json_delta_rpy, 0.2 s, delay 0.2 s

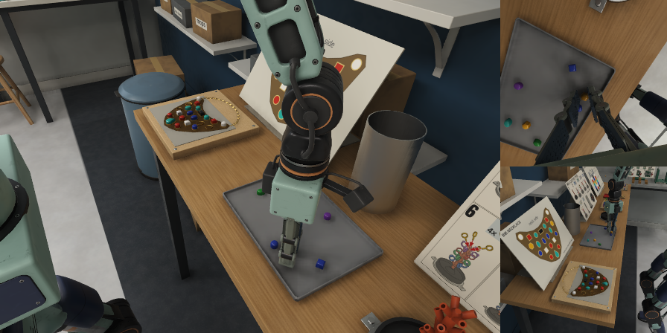R 415 -140 34, 0 0 -100, -80 -60 0, 20. Base. Camera 163 -380 489, 44 64 -63, 83 -56 2

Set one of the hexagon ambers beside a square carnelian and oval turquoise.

{"arm": {"position": {"x": -0.1, "y": 0.0, "z": -1.1}}}
